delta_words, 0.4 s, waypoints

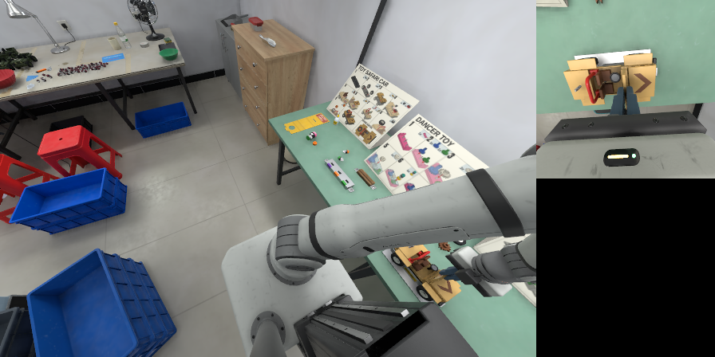R 563 636 65, 1 100 0, 42 0 -91, 4. Base. Camera 757, 0 83 56, 100 0 0

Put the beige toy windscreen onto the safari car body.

R down 12 close 4 B500500500
